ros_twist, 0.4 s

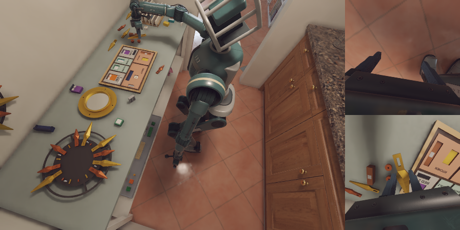R 599 -332 903, 1 0 -100, -58 82 0, 33. L 96 375 295, -1 1 -100, 0 -100 -1, 110. Base. Camera 120 686 1664, 7 -47 -88, -97 -24 5

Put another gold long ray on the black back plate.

right_twist: {linear: {x: 0.000, y: 0.000, z: 0.000}, angular: {x: 0.00, y: 0.00, z: 0.00}}
right_gripper: {position: 0.023}
left_twist: {linear: {x: 0.000, y: 0.000, z: 0.000}, angular: {x: 0.00, y: 0.00, z: 0.00}}
left_gripper: {position: 0.110}
cmd_vel: {linear: {x: 0.001, y: 0.109}, angular: {z: 0.321}}
